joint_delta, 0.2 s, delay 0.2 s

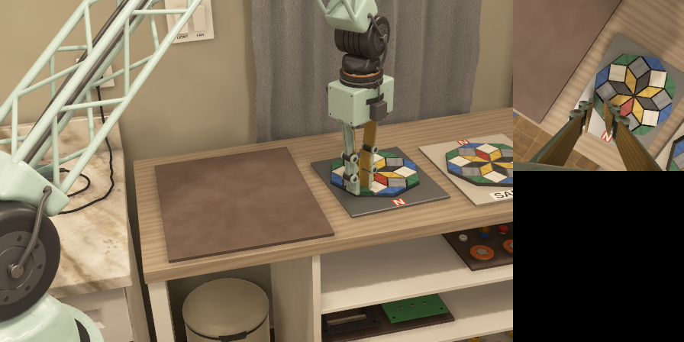R joints -17 51 92 1 37 -78, 850 249 42, 0 1 -100, 100 7 0, 25. Torso joints 151. Camera -43 -733 792, 47 74 -48, 83 -56 -6

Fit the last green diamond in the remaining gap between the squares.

R500500500500500500515
